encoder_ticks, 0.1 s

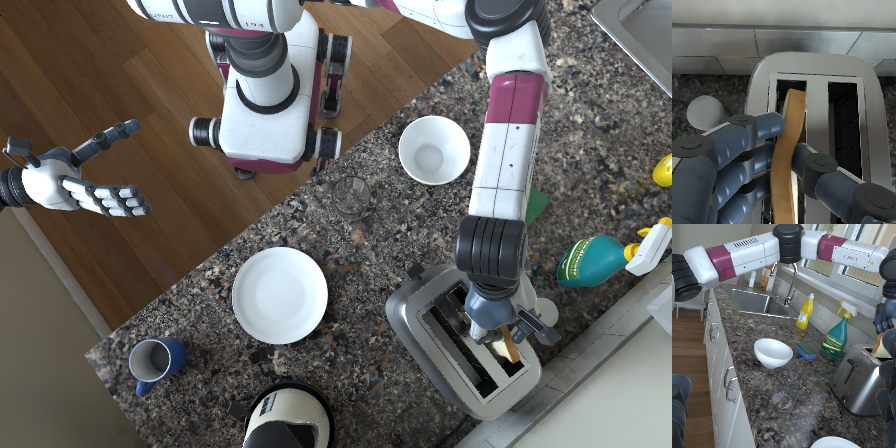R joints 140 35 40 92 36 -75 -41, 500 -48 322, -35 93 -7, 87 35 36, 126, tips 0 -75 145, 23 74 147, 0 74 147, -23 74 147. L joints 146 46 40 67 97 71 -37, 687 542 256, 41 36 -84, 66 -76 0, 4, tips 0 11 145, 23 -9 146, 0 -10 147, -23 -8 147. Torso joints 182. Camera 681 285 1007, -17 -2 -98, -11 99 0
3641,2447,2505,3095,2457,1200,1587,126,0,-75,145,23,74,147,0,74,147,-23,74,147,3707,2572,2502,2814,3151,2852,1622,4,0,11,145,23,-9,146,0,-10,147,-23,-8,147,182

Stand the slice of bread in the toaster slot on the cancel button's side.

3641,2447,2505,3095,2457,1200,1587,126,0,-75,145,23,74,147,0,74,147,-23,74,147,3700,2586,2494,2843,3137,2832,1645,1,0,9,145,23,-9,146,0,-9,146,-23,-8,146,182
